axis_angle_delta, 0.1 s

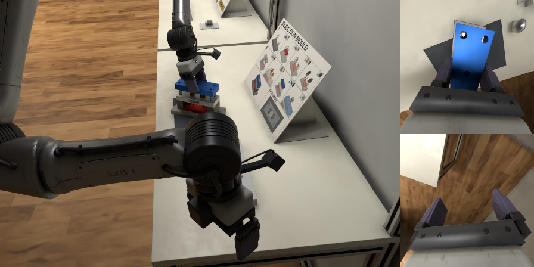R 308 -429 275, 8 4 -100, 71 -70 3, 94. L 175 291 126, 28 -10 -96, -32 -95 0, 56. Base. Camera 327 -777 738, -11 78 -61, 99 11 -4

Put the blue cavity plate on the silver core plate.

right position: 0.0 0.0 0.0
left position: 0.1 0.1 -0.1; gripper: 4.6
base: 0.0 0.0 0.0
